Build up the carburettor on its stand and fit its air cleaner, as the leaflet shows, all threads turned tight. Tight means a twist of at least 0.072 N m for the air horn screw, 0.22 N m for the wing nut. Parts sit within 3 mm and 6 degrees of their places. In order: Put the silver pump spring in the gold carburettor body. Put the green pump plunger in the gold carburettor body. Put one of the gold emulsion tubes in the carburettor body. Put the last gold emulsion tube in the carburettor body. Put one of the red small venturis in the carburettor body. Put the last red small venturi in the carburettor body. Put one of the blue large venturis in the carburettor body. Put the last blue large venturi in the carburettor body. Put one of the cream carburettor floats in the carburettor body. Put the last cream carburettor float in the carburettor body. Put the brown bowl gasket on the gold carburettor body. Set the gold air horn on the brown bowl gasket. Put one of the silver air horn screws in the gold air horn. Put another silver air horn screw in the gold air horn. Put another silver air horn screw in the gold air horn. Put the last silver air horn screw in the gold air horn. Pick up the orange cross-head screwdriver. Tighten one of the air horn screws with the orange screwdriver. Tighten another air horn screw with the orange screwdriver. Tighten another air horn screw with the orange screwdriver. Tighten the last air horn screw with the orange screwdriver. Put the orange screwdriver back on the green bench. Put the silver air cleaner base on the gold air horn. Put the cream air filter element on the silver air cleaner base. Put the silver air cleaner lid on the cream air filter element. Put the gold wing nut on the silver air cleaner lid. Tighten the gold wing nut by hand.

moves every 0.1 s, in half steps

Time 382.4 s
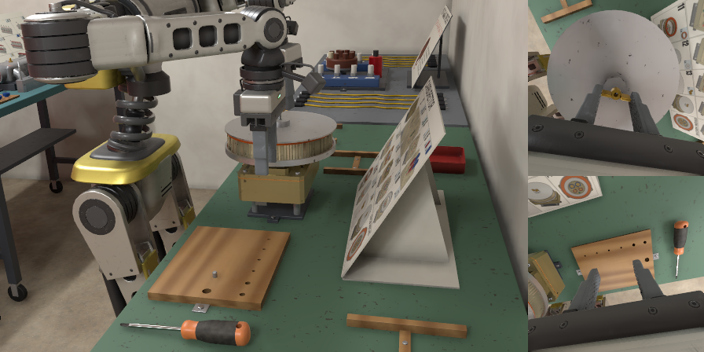C521 R496582475500600500476500403050e433526439 L505577553510599510571500429041e524512614

L499514502
L500500500
hold
hold
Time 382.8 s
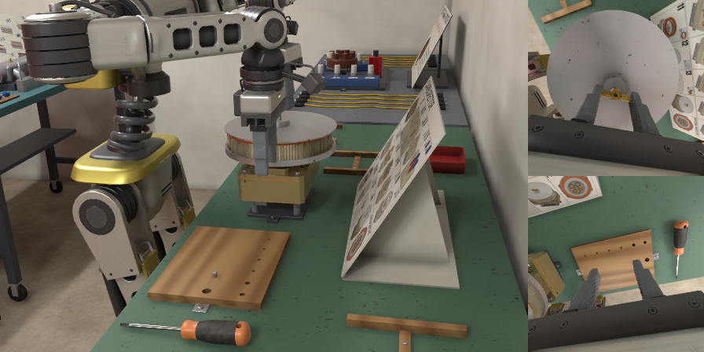C521 R496582475500600500476500403050e433526439 L505577553510599510571500429041e524512614

hold
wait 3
L499502502
L499504502
L500508500
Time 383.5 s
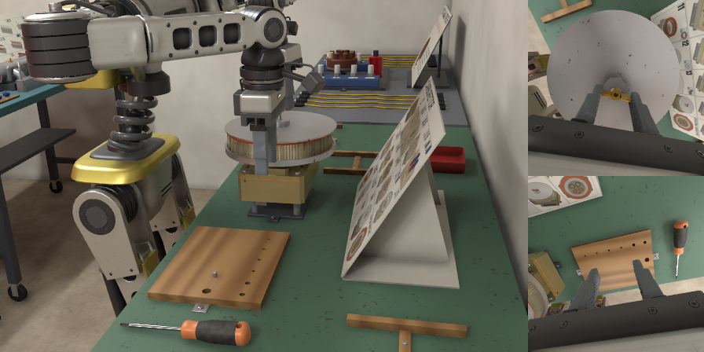C521 R496582475500600500476500403050e433526439 L505577553510599509571499429041e524512614

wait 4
L500506500
hold
L498506499
L497506500
hold
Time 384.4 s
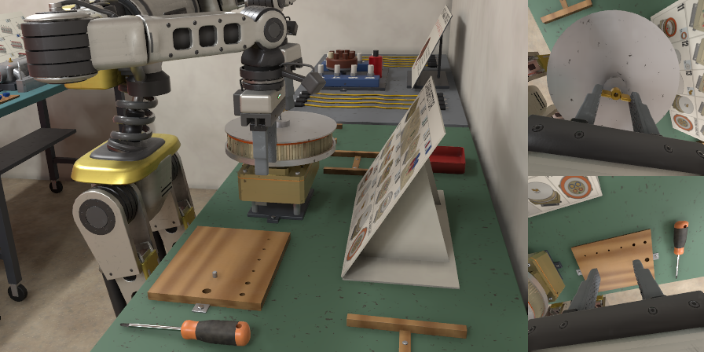C521 R496582475500600500476500403050e433526439 L505577553511599510571499429041e524512614

L497506503
L500506503
hold
hold
L503506503
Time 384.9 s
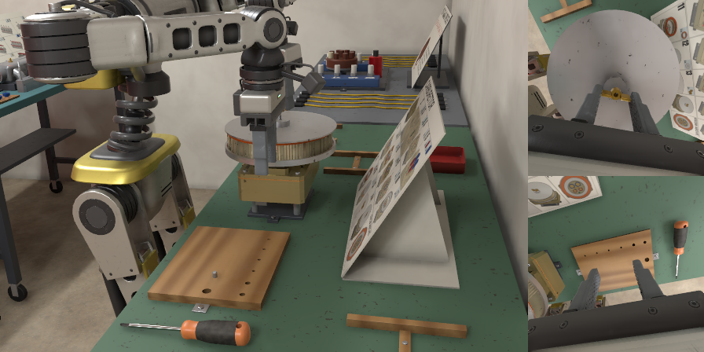C521 R496582475500600500476500403050e433526439 L505577553510599509571499429041e524512615

L504506501
L503508500
hold
L503506497
hold
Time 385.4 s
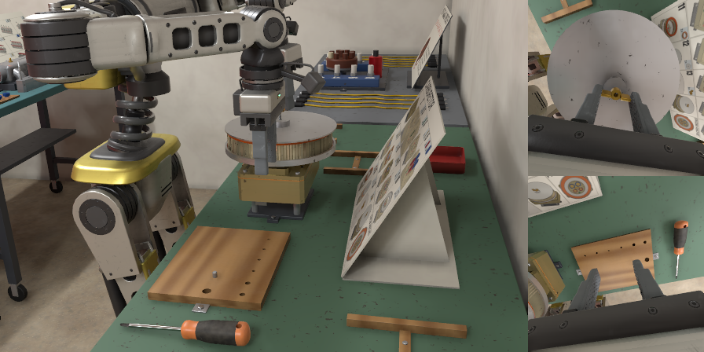C521 R496582475500600500476500403050e433526439 L505577553510599510571500429041e524512614

L501508496
L498508496
L497506497
hold
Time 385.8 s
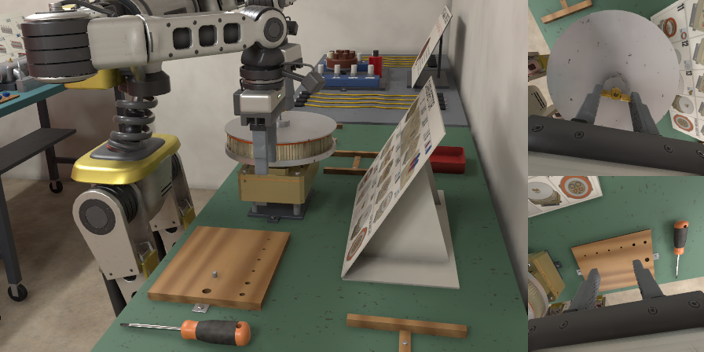C521 R496582475500600500476500403050e433526439 L505577552511599510571500429041e524512614

L494508498
L493506502
hold
L499504502
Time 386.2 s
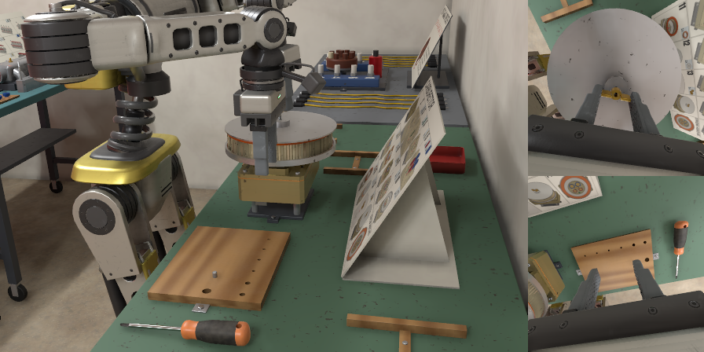C521 R496582475500600500476500403050e433526439 L504578553510599510571499429041e524512614

L500504500
L500504500
L500504500
L500506500
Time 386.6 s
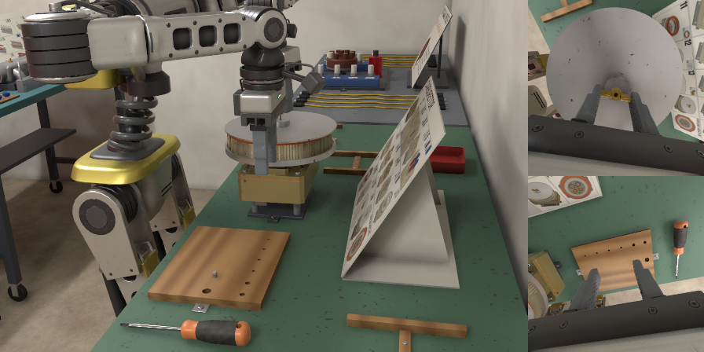C521 R496582475500600500476500403050e433526439 L504578553510599510571500429041e525513614

L500506500
L500506500
L502506501
L502506501
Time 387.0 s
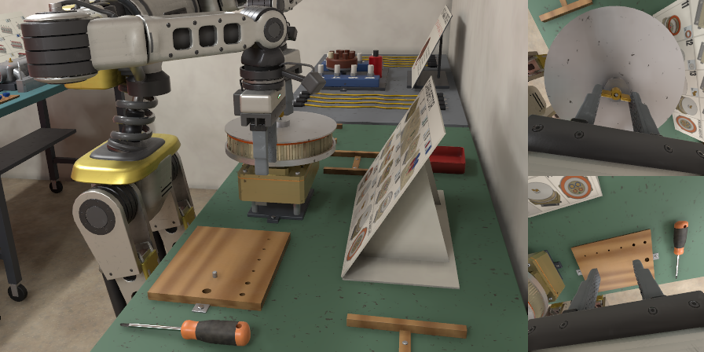C521 R496582475500600500476500403050e433526439 L504580553510599510571500429041e525513614

L502506501
L502506501
L500506503
L500508503
L500510503
hold
L502508501
L502506501502500501500
hold
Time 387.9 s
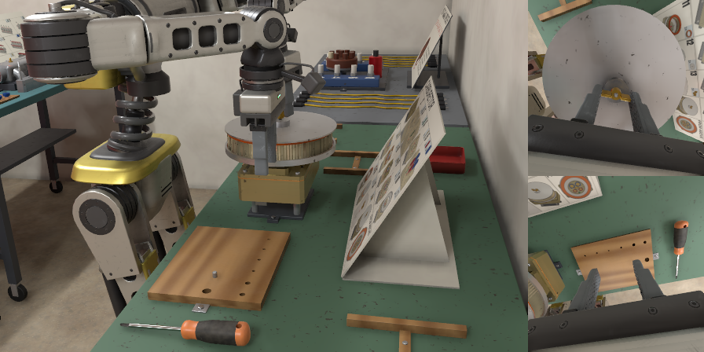C521 R496582475500600500476500403050e433526439 L504581553510599509571500429041e525514614

L500500500500500500500
hold
hold
hold
hold
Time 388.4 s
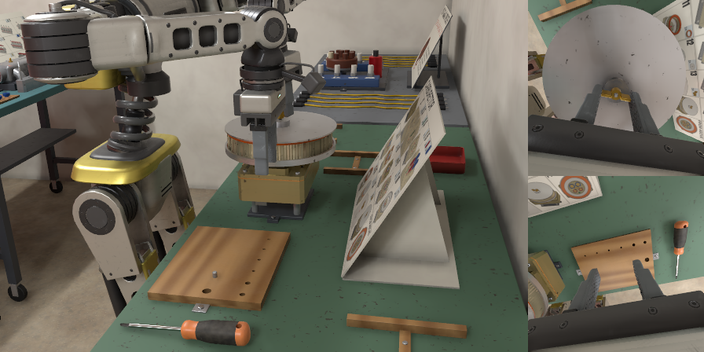C521 R496582475500600500476500403050e433526439 L504581553510599509571500429041e525514614

L501500498500546500500
L501500498500594500500
L501500498500608500500
L501500498500608500500
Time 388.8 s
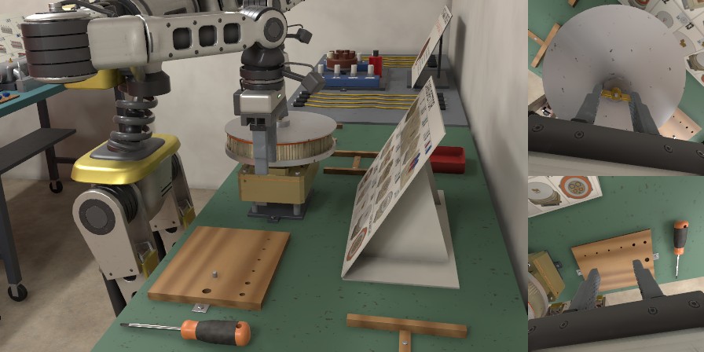C521 R496582475500600500476500403050e433526439 L504581553514599501512499401041e525515617

L501500498500610500500e501506527
L501500498500610500500
L501500498500608500500
L501500498500608500500
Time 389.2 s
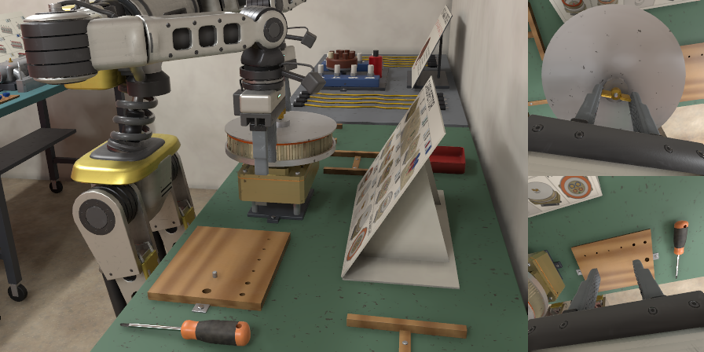C521 R496582475500600500476500403050e433526439 L504581552510599491435499424041e526518623

L501500498500610500500
L501500498500602500500
L501500498500564500500e500502513
hold
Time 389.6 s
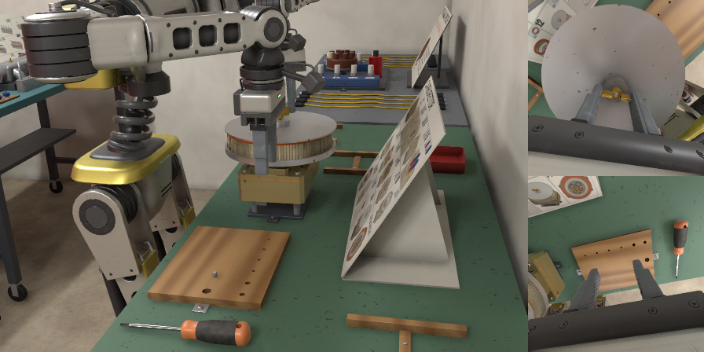C521 R496582475500600500476500403050e433526439 L504581552503599486403499474041e526520628

hold
hold
L501500498500500500510
L501500498500500500509
hold
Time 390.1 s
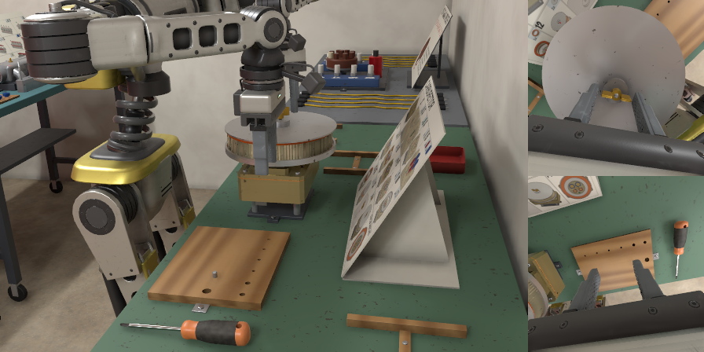C521 R496582475500600500476500403050e433526439 L505581552503599486403499475051e526520628

hold
L500490500
L500470500
L503468513509500502500
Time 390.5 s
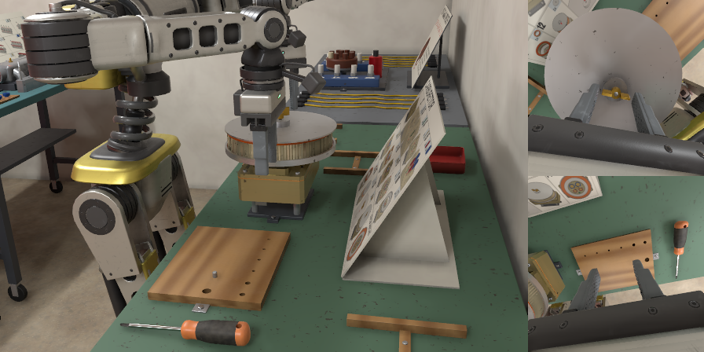C521 R496582475500600500476500403050e433526439 L505577552503599486403499475050e526519628

L508484538523500503500
L510496539525500505500
L506500521
hold
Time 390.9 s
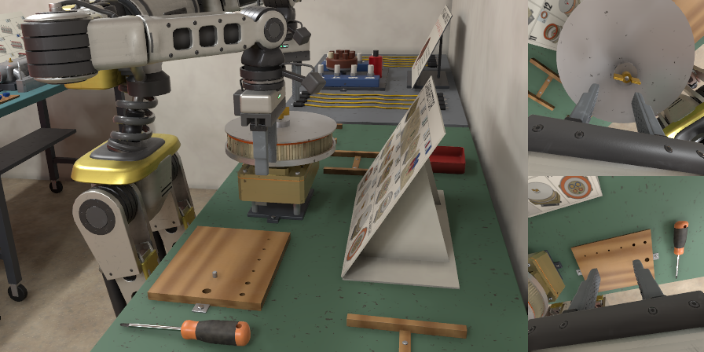C521 R496582475500600500476500403050e433526439 L506575558500600500403500475050e525516628

hold
L500500500500500500460
L500500500500500500460
L500500500500500500461
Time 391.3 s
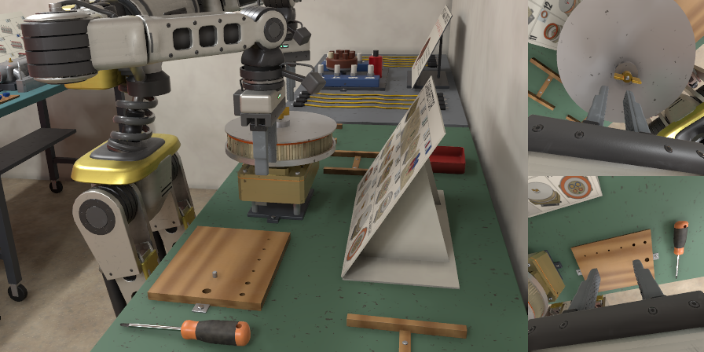C521 R496582475500600500476500403050e433526439 L506575559500600500403500475010e525516628

hold
hold
hold
L500510500
L500528500
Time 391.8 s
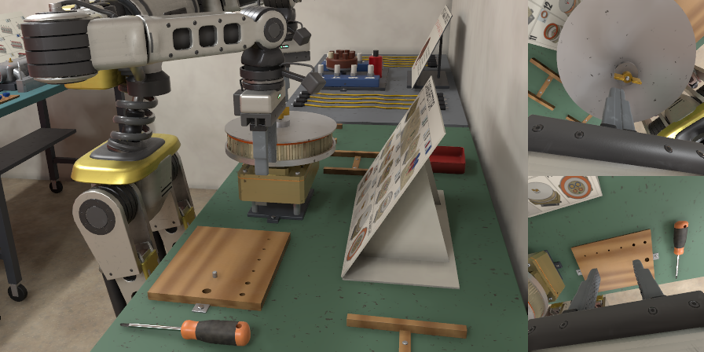C521 R496582475500600500476500403050e433526439 L506576559500600500403500475000e525517628

L508530494
L521516484
L524502471
L515500463
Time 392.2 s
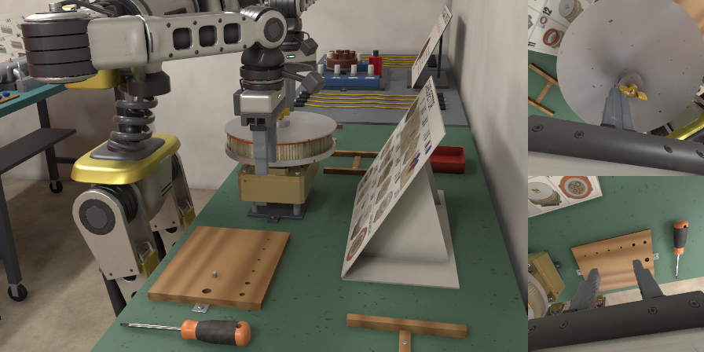C521 R496582475500600500476500403050e433526439 L509580555500600500403500475000e526519625

L503500458
L486500460
L470500470
L461500484
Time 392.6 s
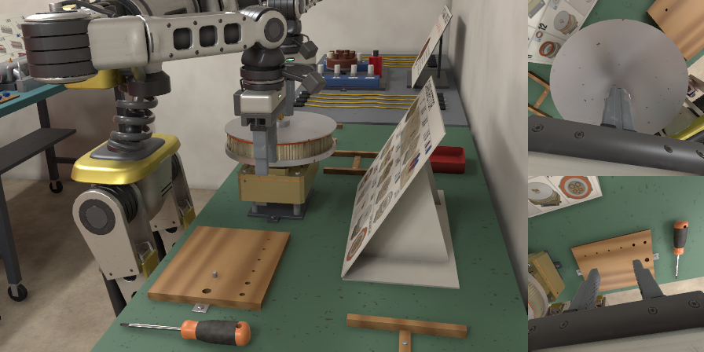C521 R496582475500600500476500403050e433526439 L507580548500600500403500475000e526519617

L457500499
L460500514e499490502
L470500527
L484500539
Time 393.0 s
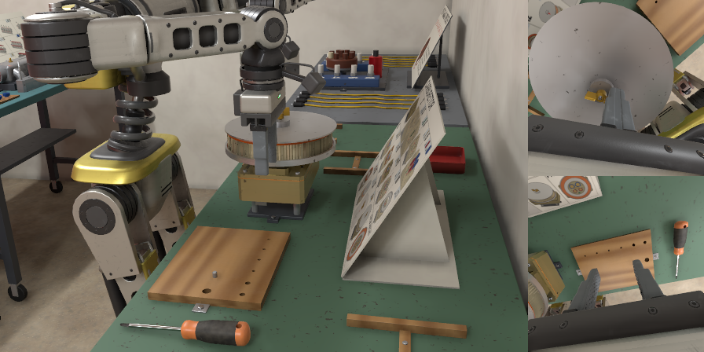C521 R496582475500600500476500403050e433526439 L499580550500600500403500475000e526518616

L499500543
L514500540
L527500530
L537500518
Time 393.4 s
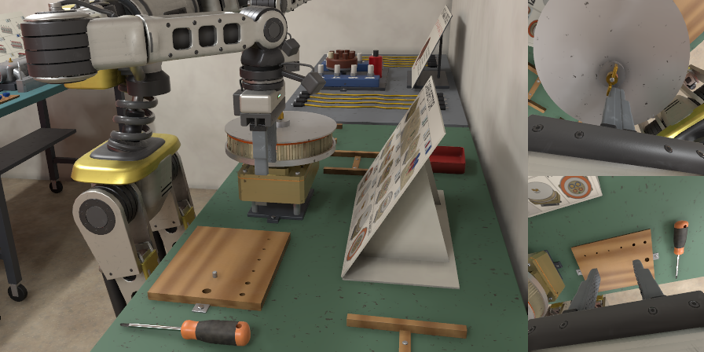C521 R496582475500600500476500403050e433526439 L501580558500600499403500475000e526519626

L543500501
L543500486
L530500473
L518500463
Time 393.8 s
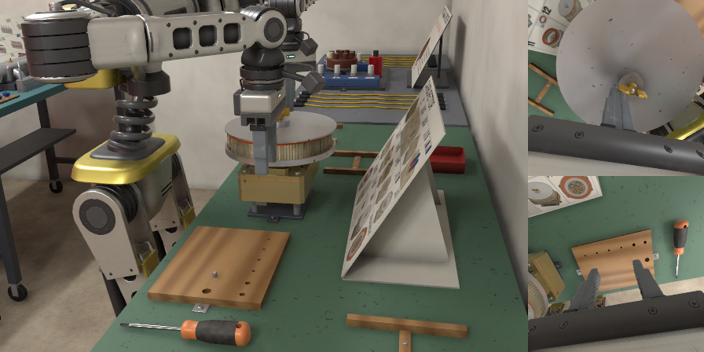C521 R496582475500600500476500403050e433526439 L509580556499600500403499475000e526519626

L503500458
L487500459
L471500469
L463500482
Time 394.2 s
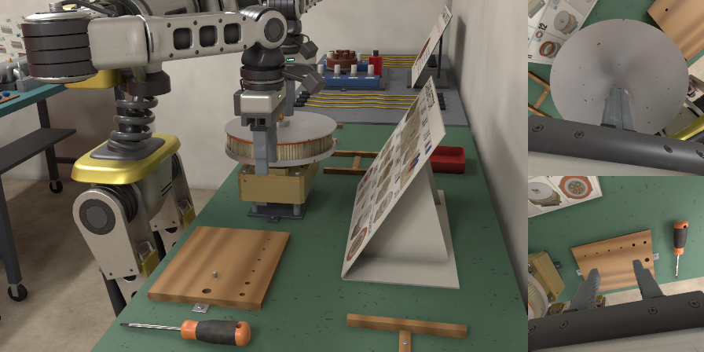C521 R496582475500600500476500403050e433526439 L507580548500600500403500475000e526520617

L466500491
hold
hold
hold
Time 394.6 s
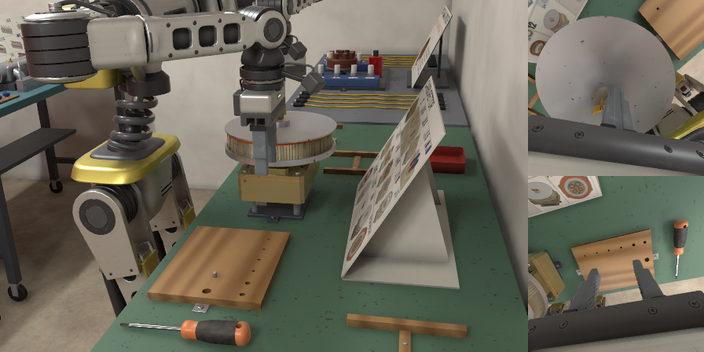C521 R496582475500600500476500403050e433526439 L503580546500600500403500475000e526519615

hold
L499500502
L492500506
L476500517e497490503
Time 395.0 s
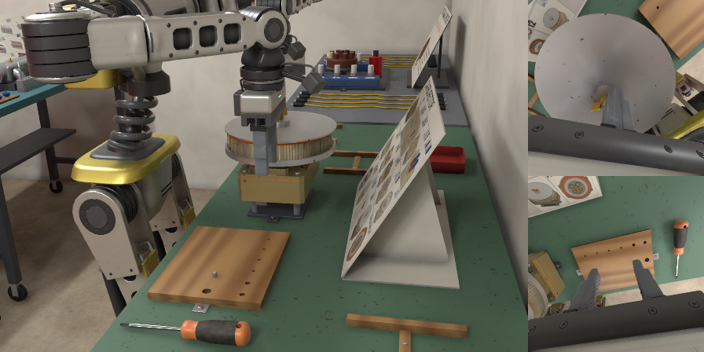C521 R496582475500600500476500403050e433526439 L502580547500600500403500474000e526519615

L473500527
L481500536
L497500542
L513500541
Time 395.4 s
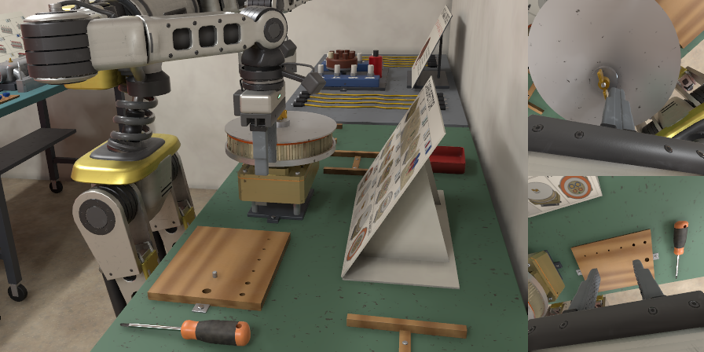C521 R496582475500600500476500403050e433526439 L499580555500600499403500475000e526518621

L526500532
L537500518
L542502503
L541502487
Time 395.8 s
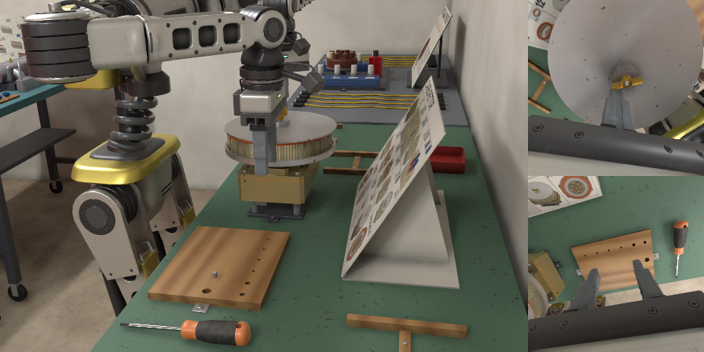C521 R496582475500600500476500403050e433526439 L507581558500600500403499475000e526519628

L533500473
L520500462
L506500458
L487500459
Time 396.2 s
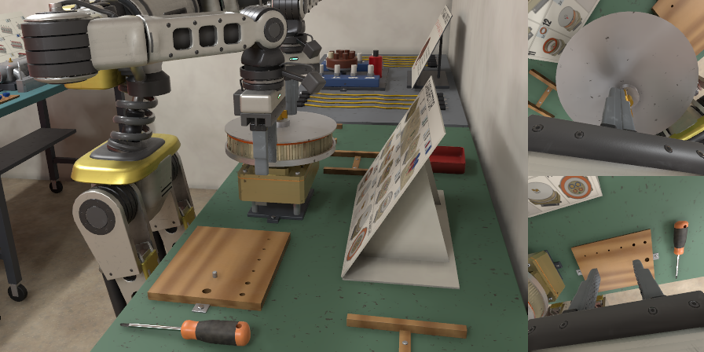C521 R496582475500600500476500403050e433526439 L510581550500600500403500475000e526520621

L471500469
L463500482
L460500495
L460500511
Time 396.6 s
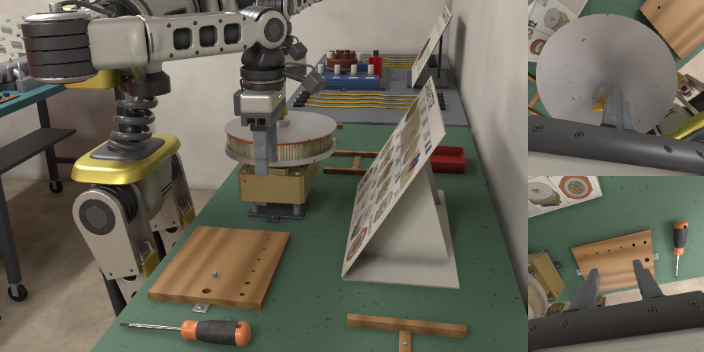C521 R496582475500600500476500403050e433526439 L502581547500600500403500475000e526519615

L468500526e498490512
L480500538
L494500542
L511500540
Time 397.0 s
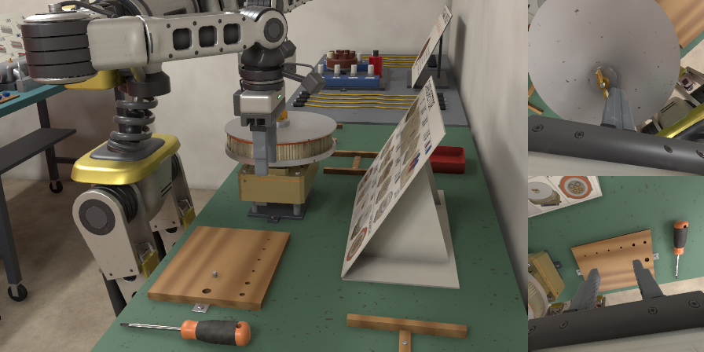C521 R496582475500600500476500403050e433526439 L499581555500600499403500475000e526518621

L526500532
L538500520
L542500506
L543500489
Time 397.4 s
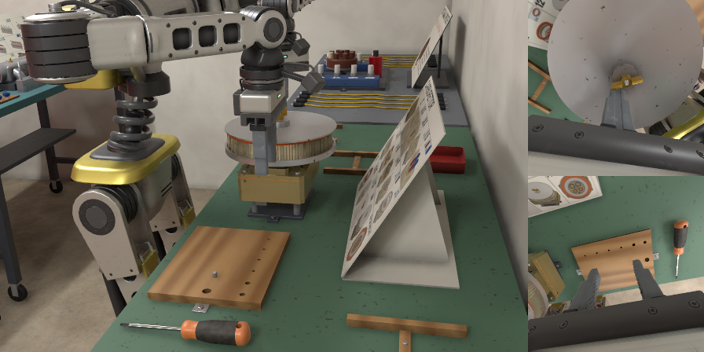C521 R496582475500600500476500403050e433526439 L507581558500600499403499475000e526519628

L533500475
L520500462
L506500458
L490500458
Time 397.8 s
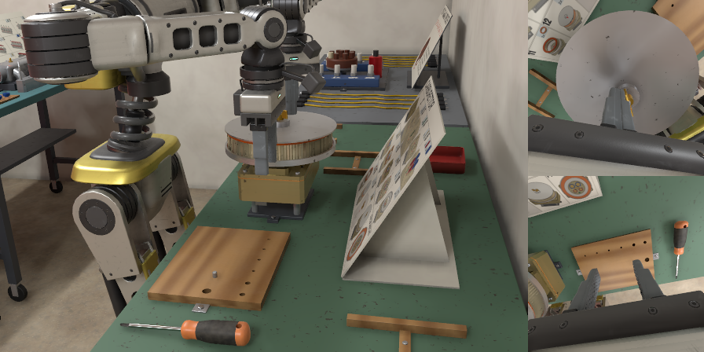C521 R496582475500600500476500403050e433526439 L510581550500600500403500475000e526520622

L474502468
L462500480
L458500494
L458500510
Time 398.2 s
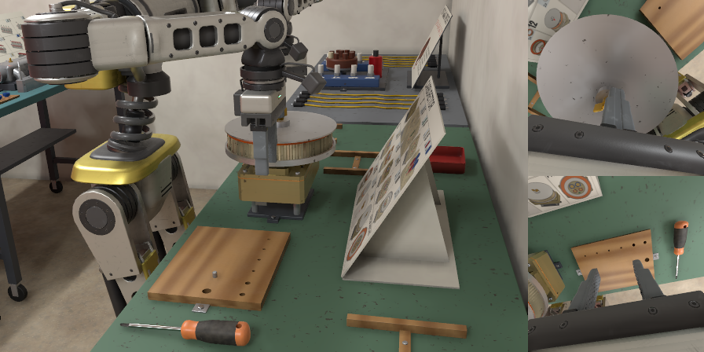C521 R496582475500600500476500403050e433526439 L502581547500600500403500475000e526519615

L470500514e499490504
L485500509
hold
hold
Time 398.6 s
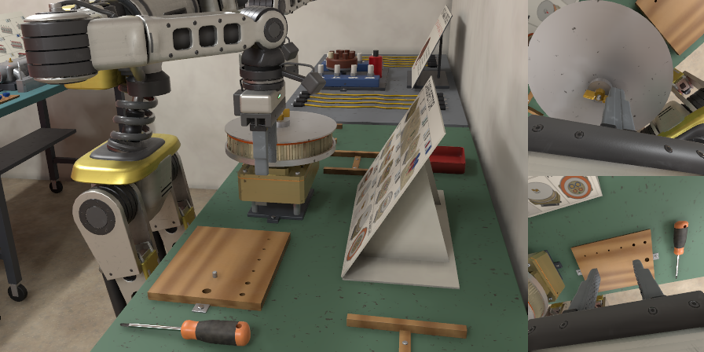C521 R496582475500600500476500403050e433526439 L499581549500600500403500475000e526518616

hold
L500500503
L496500507
L495500512
L495500512
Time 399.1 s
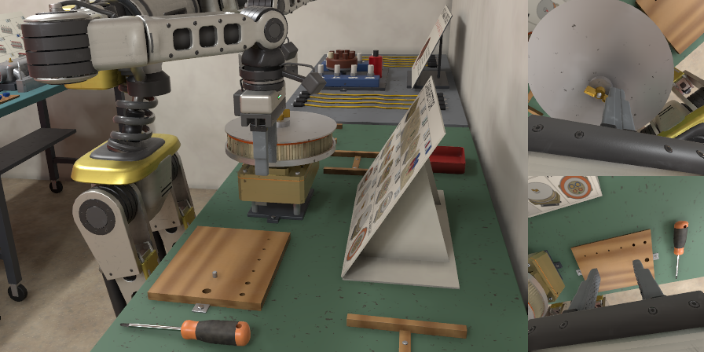C521 R496582475500600500476500403050e433526439 L499581550500600499403500475000e526518617

L495500512
L497500513
L498500512
L500500513
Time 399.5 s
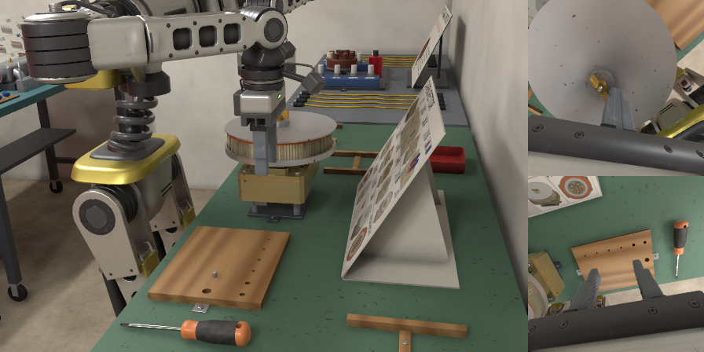C521 R496582475500600500476500403050e433526439 L498581552500600500403500475000e526518619

L501500511
L503500513
L504500514
L507500514
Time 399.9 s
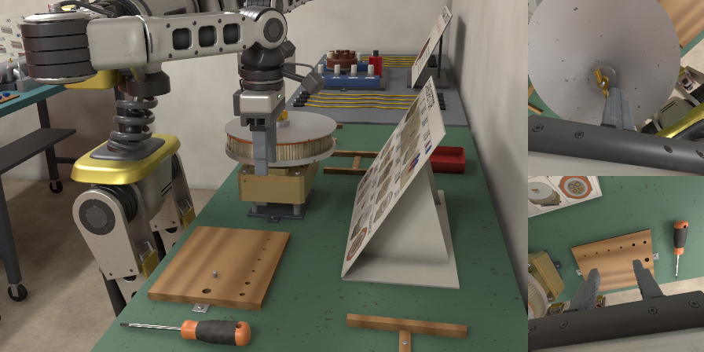C521 R496582475500600500476500403050e433526439 L498581554500600499403500475000e526518621

L510500513
L511500515
L511500515
L513500516
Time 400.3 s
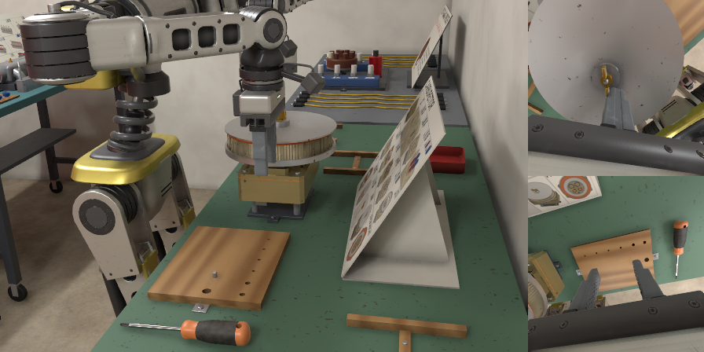C521 R496582475500600500476500403050e433526439 L499581556499600498403499475000e526519624

L516500518504498498500
L519500518
L522500518
L522500518
